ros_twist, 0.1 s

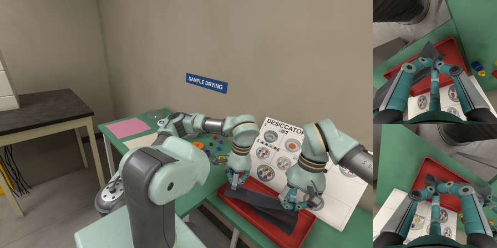R 452 -78 166, 0 -1 -100, 0 100 -1, 4, tips 0 -2 147, 12 8 142, -11 9 148. L 437 118 116, 1 0 -100, 0 100 0, 4, tips 0 5 148, 11 -6 148, -11 -6 147. Base. Camera -53 -150 616, 60 67 -44, 76 -65 3

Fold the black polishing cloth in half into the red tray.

right_twist: {linear: {x: 0.048, y: 0.004, z: -0.014}, angular: {x: 0.00, y: 0.00, z: 0.00}}
right_gripper: {position: 0.005}
right_thumb: {thumb_x: 0.000, thumb_y: 0.000, thumb_z: 0.000}
right_index: {index_x: 0.000, index_y: 0.000, index_z: 0.000}
right_middle: {middle_x: 0.000, middle_y: 0.000, middle_z: 0.000}
left_twist: {linear: {x: 0.060, y: 0.001, z: -0.014}, angular: {x: 0.00, y: 0.00, z: 0.00}}
left_gripper: {position: 0.000}
left_thumb: {thumb_x: 0.000, thumb_y: 0.000, thumb_z: 0.000}
left_index: {index_x: 0.000, index_y: 0.000, index_z: 0.000}
left_middle: {middle_x: 0.000, middle_y: 0.000, middle_z: 0.000}
cmd_vel: {linear: {x: 0.000, y: 0.000}, angular: {z: 0.00}}
